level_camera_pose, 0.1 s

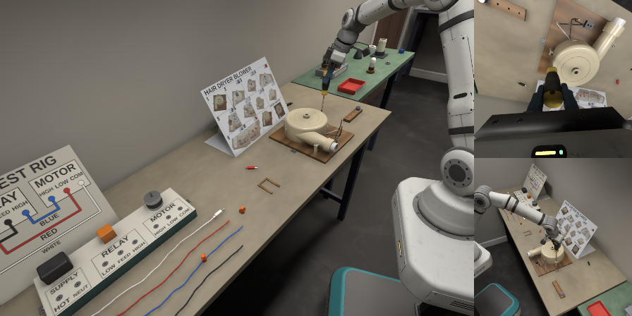R 327 465 1023, -28 95 10, -34 -1 -94, 32. Base. Camera 701, -5 64 77, 100 8 0
R582616506472595510466499406032 B500500500

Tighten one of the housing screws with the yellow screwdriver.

R582616506491600503465499406027
